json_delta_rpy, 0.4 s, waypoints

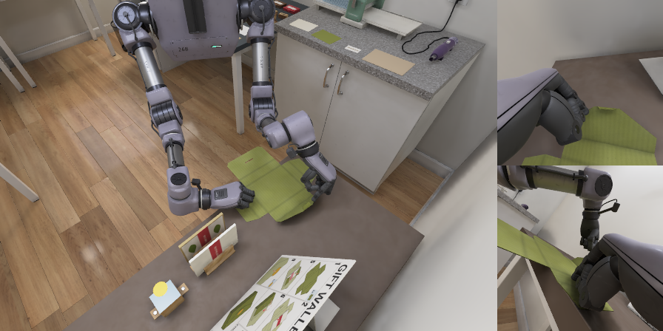R 597 110 11, 0 71 -71, 0 71 71, 0, tips 21 44 81, 20 46 124, 5 43 74, -11 40 66, -27 38 60. L 651 298 62, 33 -22 -92, -52 -85 1, 0, tips 21 -44 80, 20 -47 124, 5 -43 74, -11 -40 66, -27 -38 60. Base. Camera 1060 54 765, -62 7 -78, 13 99 -2

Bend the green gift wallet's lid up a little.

{"right": {"position": {"x": -1.4, "y": 0.7, "z": -3.0}, "rotation": {"roll": 0.0, "pitch": 0.0, "yaw": -0.1}, "thumb": {"thumb_x": 0.0, "thumb_y": 0.3, "thumb_z": 0.1}, "index": {"index_x": 0.0, "index_y": 2.5, "index_z": 0.8}, "middle": {"middle_x": 0.0, "middle_y": 0.0, "middle_z": -0.1}, "ring": {"ring_x": 0.0, "ring_y": -0.4, "ring_z": 0.4}, "little": {"little_x": 0.2, "little_y": 0.2, "little_z": 0.2}}, "left": {"position": {"x": 6.5, "y": 2.9, "z": 20.8}, "rotation": {"roll": -2.9, "pitch": 4.8, "yaw": -0.3}, "thumb": {"thumb_x": 0.0, "thumb_y": -0.2, "thumb_z": 0.1}, "index": {"index_x": -0.2, "index_y": 3.3, "index_z": -1.8}, "middle": {"middle_x": 0.0, "middle_y": 0.0, "middle_z": -0.1}, "ring": {"ring_x": 0.0, "ring_y": 0.0, "ring_z": -0.1}, "little": {"little_x": 0.2, "little_y": -0.2, "little_z": 0.2}}, "base": {"forward": -0.1, "left": 0.1, "turn_left": 0.0}}
